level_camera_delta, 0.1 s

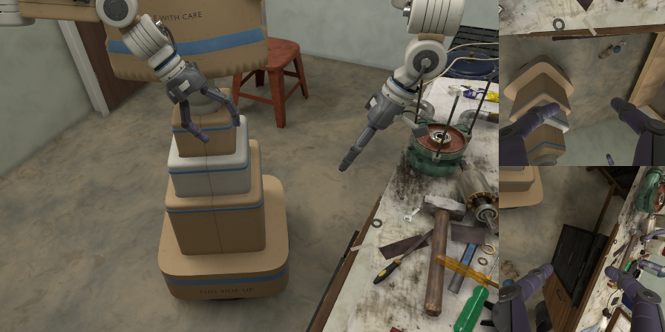R -105 522 687, 52 84 -16, 83 -54 -12, 72, tips 0 -48 146, 0 40 147. L 167 563 618, -46 88 -7, -46 -30 -84, 69, tips 0 48 146, 0 -37 139. Camera 738, -6 68 73, 100 8 0

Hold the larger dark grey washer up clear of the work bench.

R531516497497505476483t500508500i500488500 L539546473506496467484t500492495i500511492
